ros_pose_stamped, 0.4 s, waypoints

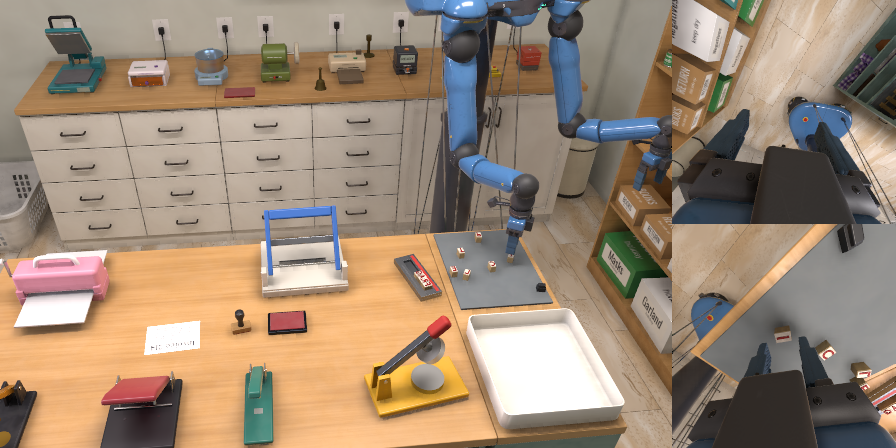R 491 -238 69, 0 0 -100, 64 -77 0, 42. L 451 395 101, 0 0 -100, 0 -100 0, 94. Base. Camera 1580 -1397 1266, -72 36 -60, 44 90 0
right_pose: {position: {x: 0.4905, y: -0.2378, z: 0.0693}, orientation: {x: 0.940, y: 0.342, z: 0.000, w: 0.002}}
right_gripper: {position: 0.0418}
left_pose: {position: {x: 0.4512, y: 0.3954, z: 0.1013}, orientation: {x: -1.000, y: 0.000, z: 0.000, w: 0.000}}
left_gripper: {position: 0.0940}
base: {forward: 0.0000, left: 0.0000, turn_left: 0.000}

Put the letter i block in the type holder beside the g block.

right_pose: {position: {x: 0.4882, y: -0.2388, z: 0.0342}, orientation: {x: 0.940, y: 0.342, z: 0.001, w: 0.000}}
left_pose: {position: {x: 0.4511, y: 0.3954, z: 0.1013}, orientation: {x: -1.000, y: 0.000, z: 0.000, w: 0.000}}
base: {forward: 0.0000, left: 0.0001, turn_left: 0.000}
